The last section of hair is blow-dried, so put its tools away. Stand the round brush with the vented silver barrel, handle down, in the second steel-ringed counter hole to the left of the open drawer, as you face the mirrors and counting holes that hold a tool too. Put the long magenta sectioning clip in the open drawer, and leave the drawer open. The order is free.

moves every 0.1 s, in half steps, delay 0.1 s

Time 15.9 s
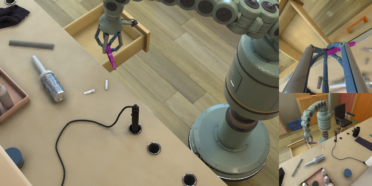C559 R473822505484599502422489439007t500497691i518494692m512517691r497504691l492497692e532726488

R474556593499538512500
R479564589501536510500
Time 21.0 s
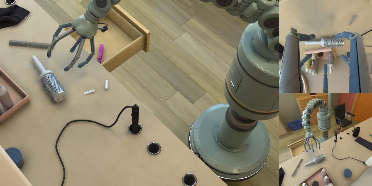C559 R435797468444577471474450417120t500434691i563480692m539554691r461554692l437480692e530717490

R471514425497486508500
R480510448498494503500
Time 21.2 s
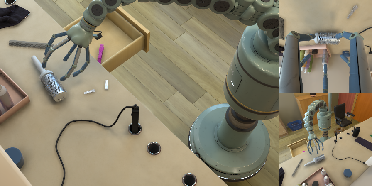C559 R432798458443575466482449416120t500434691i563480692m539554691r461554692l437480692e527722485

R491508474
hold
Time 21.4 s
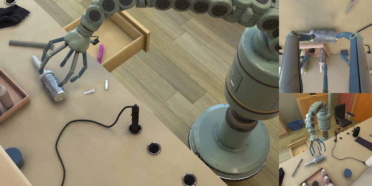C559 R430799454444575465484449416120t500434691i563480692m539554691r461554692l437480692e525726483

R500500500
R500500500499500502500
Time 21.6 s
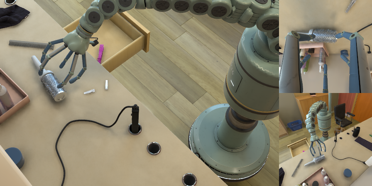C559 R430799454443575465484448416120t500434691i563480692m539554691r461554692l437480692e525726482

hold
hold
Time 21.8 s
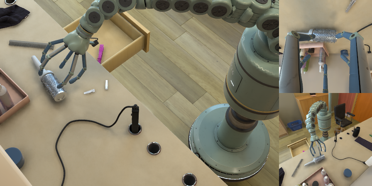C559 R430800453443574465484448416120t500434691i563480692m539554691r461554692l437480692e525726482

hold
R497514498
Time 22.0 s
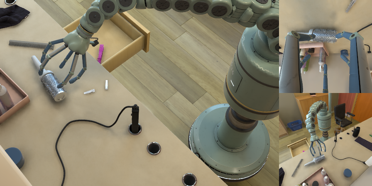C559 R430800453443574465484448416120t500434691i563480692m539554691r461554692l437480692e525726482

R493530496
R490550491
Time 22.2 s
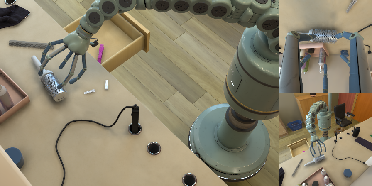C559 R429801453443574465484448416120t500434691i563480692m539554691r461554692l437480692e525727482

R488560489
R486560488
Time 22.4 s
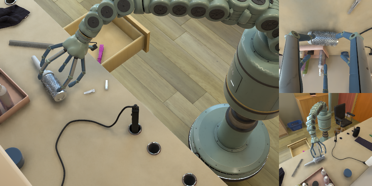C559 R428807452443574465484448416120t500434691i563480692m539554691r461554692l437480692e523731481

R481546489
R483538489
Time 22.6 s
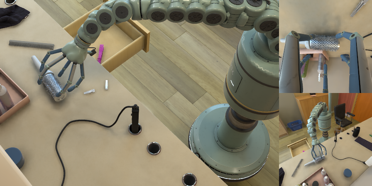C559 R426812451443574465484448416120t500434691i563480692m539554691r461554692l437480692e522738481

R484530492t500506500i498501500m498498500r501498500l502501500
R492520494t500512500i493502500m495493500r504494500l508502500
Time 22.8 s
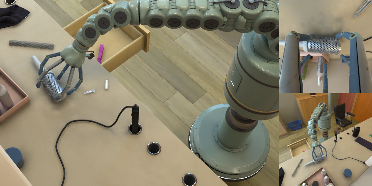C559 R425816450444575465484448416120t500434691i563480692m539554691r461554692l437480692e521744480

R494508498t500513500i489503500m493490500r507491500l511504500
R498506499t500496500i489504500m493490500r507491500l511504500
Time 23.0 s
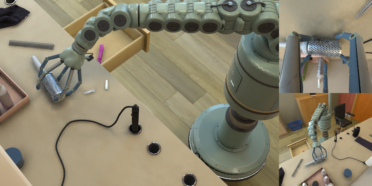C559 R424818450443574465484448416108t500443691i558481692m536549691r464550692l442481692e520749479

R499506497i489504500m493490500r507491500l511504500
Ri489504500m500501500r507490500
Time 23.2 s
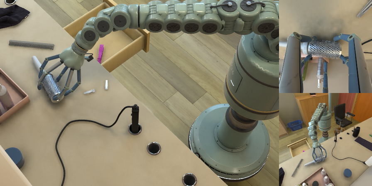C559 R424818450443574465484448416101t500440691i551484692m533546692r468544692l444482692e520749479

R500506500i500500499r507490500l499500500
Ri501500500r507490500
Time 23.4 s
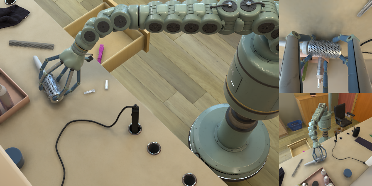C559 R423818449443574465484448416099t500436691i548484692m533546692r473538692l445482692e520750479

Rr507490500
Rr508490500
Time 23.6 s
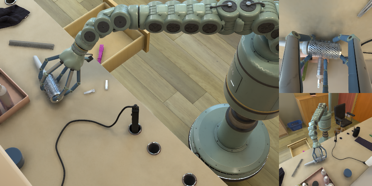C559 R423818449443574465484448416095t500436691i549484692m534547692r477531692l444482692e520750479

Rr508490500
Rr508489500
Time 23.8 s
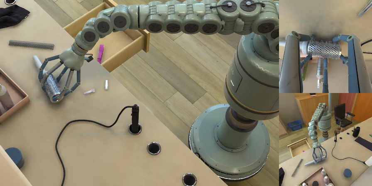C559 R423818449443574465485448416089t500436691i549484692m534547692r482525692l444482692e520750479

Rt500502500i499500500m500499500r502497499
Rt500509500i490503498m494491499r506492496l510503499
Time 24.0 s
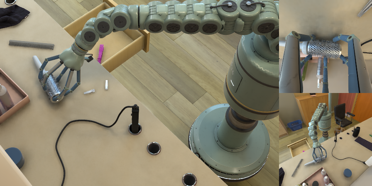C559 R423818449443574465485448416087t500436691i550484692m534547692r484522693l444482692e520750479

Rt500516499i480507496m488483498r511485492l520506498
Rt500519498i474508494m484478496r515479490l526509496
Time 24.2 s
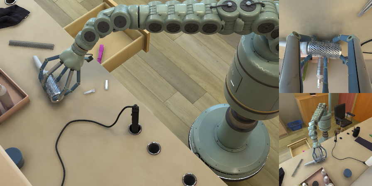C559 R423818449443574465484448416082t500441691i548484691m532545691r484522692l445482691e520750479

Ri475508495
Rt500516499
Rl524508497
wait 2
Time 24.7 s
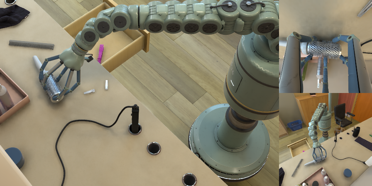C559 R423818449443574465485448416080t500442691i547485691m532544691r484522691l447483691e520750479

R506486506
R509466508
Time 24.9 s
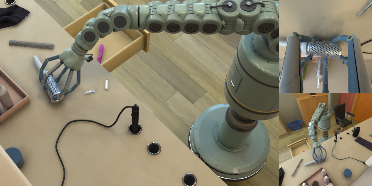C559 R423818449443574465485448416080t500442691i547485691m532544691r484521691l447483691e520750479

R513434513r515480491l521507497
R513416513
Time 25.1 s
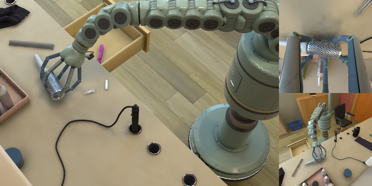C559 R425814450443574465484448416080t500442691i547485691m531543691r485521691l448483691e520745480

R513426513
R509448511
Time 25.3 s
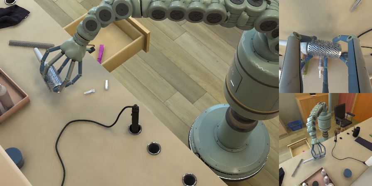C559 R426805452443574465484448416080t500442691i547485691m531543691r485521691l448483691e522736481

R506474506
R502490501
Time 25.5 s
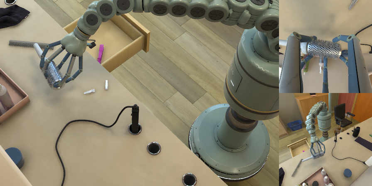C559 R427801453443574465484448416080t500442691i547485691m531543691r485521691l448483691e523731482

hold
hold
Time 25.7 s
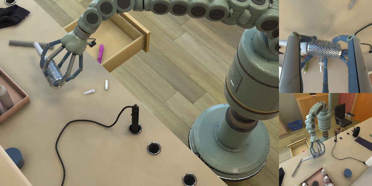C559 R427800453443574465484448416080t500442691i547485691m531543691r485521691l448483691e523730482

hold
Ri476509495r515481491l521508497
Ri476509495r515481491l521508497
Ri476509495r515481491l521508497e501502510
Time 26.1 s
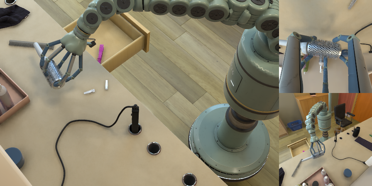C559 R427800453443574465484448416080t500442691i547485691m531543691r485521691l448483691e523730482

Ri476509495r516481491l521508497
Ri476509495r516481491l521508497e502506516
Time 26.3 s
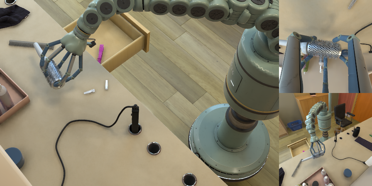C559 R427800453443574465484448416080t500442691i547485691m531543691r485521691l448483691e523730482

R500498500i476510495r516481491l521508497
Ri476510495r516481491l521508497e499512516
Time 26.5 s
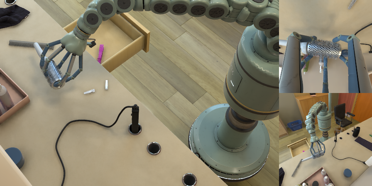C559 R427800452443574465484448416080t500442691i547485691m531543691r485521691l448483691e523731483

R499486497499500502500i476510495r516481491l521508497
R501470491496502502500i476510495r516481491l521508497e507488504
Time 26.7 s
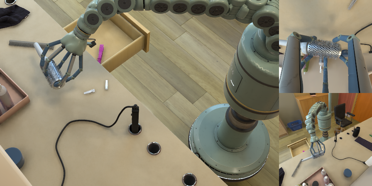C559 R427800453443575465484448416080t500442691i547485691m531543691r485521691l448483691e523732485

R505444479491508503500i476510495r516481491l521508497e517462497
R508424470484514506500i476510495r516482491l521508497e529434486
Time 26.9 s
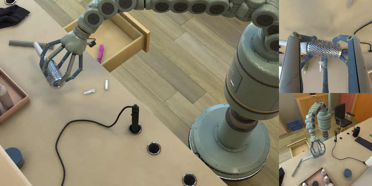C559 R427798452442574465483447417080t500442691i547485691m531543691r485521691l448483691e524731485

R512412460478518507500i476510495r516482491l520508497
R517416453476522508500i476510496r516482492l521508497
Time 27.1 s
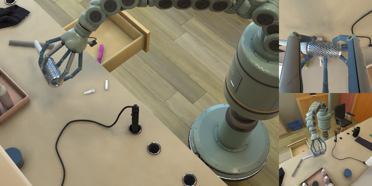C559 R428790449439570463481442421080t500442691i547485691m531543691r485521691l448483691e527724484

R518420452473524508500i476510496r516482492l521508497
R522422450472524510500i477510496r516482492l521508497
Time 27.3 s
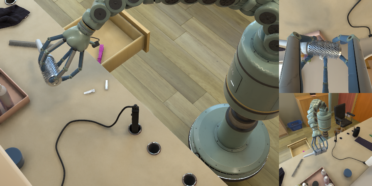C559 R429780444434565462477435428080t500442691i547485691m531543691r485521691l448483691e531716480

R524424446472524510500i476510495r516482492l520508497
R525428442473524508500i476510495r516482492l520508497
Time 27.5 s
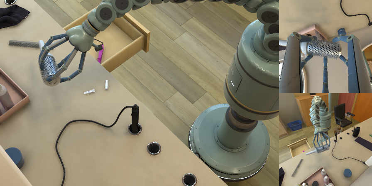C559 R431772438428559462473427437080t500442691i547485691m531543691r485521691l448483691e537710475

R528432437473524508500i476510495r516482492l520508497
R533434433472524510500i477510495r516482492l521508497
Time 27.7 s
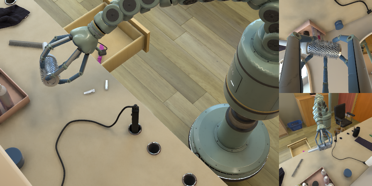C559 R433764433423552463471420447080t500442691i547485691m531543691r485521691l448483691e543706468

R537442431472526510500i477510495r516482492l520508497
R540448426472526510500i477511495m486481497r516482492l520508497e570498403
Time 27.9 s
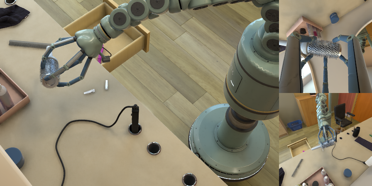C559 R436756426418546465469414459080t500442691i547485691m531543691r485521691l448483691e550704460

R543452425472524510500i477511495r516482492l520508497e574498405
R549456424472524510500i477511495r517482492l520508497e575500406
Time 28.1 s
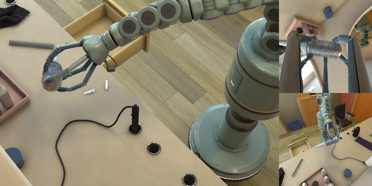C559 R439750419414540469469410470080t500442691i547485691m531543691r485521691l448483691e557704450

R542466441477520509500i477511495r517482492l520508497e564506427
R528484459485512504500i477511495r517482492l520508497e539508456
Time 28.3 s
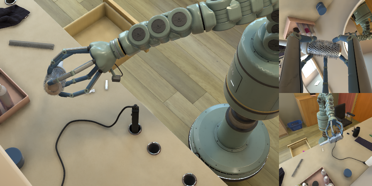C559 R444745412410533473471406482080t500442691i547485691m531543691r485521691l448483691e565704440

R515492478492508502500i477511495r517483491l520508497e518508476
R512494482494506501500i477511495r517483491l520508497e515504481
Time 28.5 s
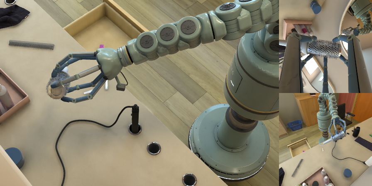C559 R447743407408530476472405489080t500442691i547485691m531543691r485521691l448483691e570705435

R513494480494506501500i477511495r517483491l520508497e513504480
R514498483494506501500i477511495r517483491l520508497
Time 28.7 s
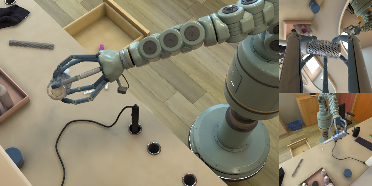C559 R448742405407529477472404492080t500442691i547485691m531543691r485521691l448483691e571705433

R512496486494506501500i477511495m486480496r517483491l520508497
R513494485493506503500i477511495r517483492l520508497
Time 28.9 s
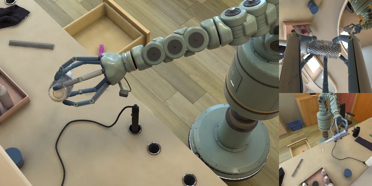C559 R450742404406528479472404495080t500442691i547485691m531543691r485521691l448483691e573706431

R513494485495506504500i477511495r517483492l520508497
R516494480493506503500i476511495r517483492l520508497
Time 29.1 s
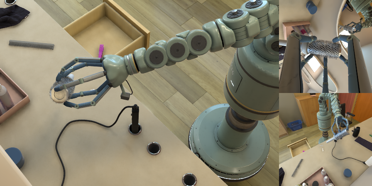C559 R451741402406527480473404497080t500442691i547485691m531543691r485521691l448483691e574705429

R535494463487512505500i476511495r517483492l520508497
R553492446477518509500i476511495r517483492l520508497
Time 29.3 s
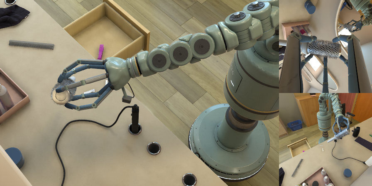C559 R452741400405525481474403500080t500442691i547485691m531543691r485521691l448483691e576705427

R571496434474522509500i477511495r517483491l520508497
R578504437473526508500i477511495r517483491l520508497
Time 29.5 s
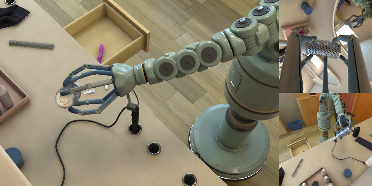C559 R457740395403521485477403509080t500442691i547485691m531543691r485521691l448483691e581707422

R583518445472528510500i476511495r517483492l520508497
R588528451472526510500i476511495r517483492l520508497
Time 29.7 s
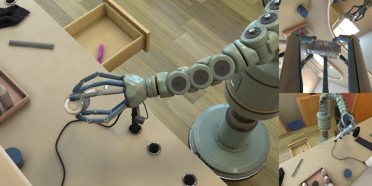C559 R465739389402517491482404520080t500442691i547485691m531543691r485521691l448483691e588707415

R588534463472526510500i476511495r517483492l520508497
R589538471473528508500i476511495r517483491l519508497e545514436
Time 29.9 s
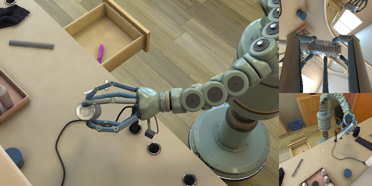C559 R474742384401513499488406532080t500442691i547485691m531543691r485521691l448483691e594711409

R587548482473528508500i476511495r517483491l519508497e538516436
R589556490472528510500i476511495m486480497r517483492l519508497
